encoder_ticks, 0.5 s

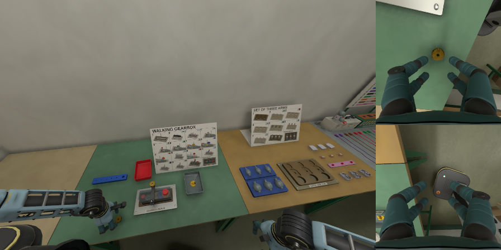R joints 52 76 -100 133 -132 65 49, 261 -255 129, -1 0 -100, -95 -32 1, 41, tips 19 -29 131, 19 28 131, -19 28 131, -19 -29 131. L joints 51 86 -114 114 -133 40 -99, 218 404 48, -2 5 -100, -87 -50 0, 37, tips 18 27 131, 19 -27 131, -19 -27 131, -19 27 131. Torso joints 831. Base. Camera 134 17 780, 74 15 -65, 20 -98 0
2643,2908,905,3559,549,2784,2609,41,19,-29,131,19,28,131,-19,28,131,-19,-29,131,2623,3027,755,3344,536,2507,918,37,18,27,131,19,-27,131,-19,-27,131,-19,27,131,831,0,0,2048

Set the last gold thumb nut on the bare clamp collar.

2643,2908,905,3559,549,2784,2609,41,19,-29,131,19,29,131,-19,29,131,-19,-29,131,2619,3022,753,3336,536,2499,924,38,18,27,131,19,-27,131,-19,-27,131,-19,27,131,831,0,0,2048
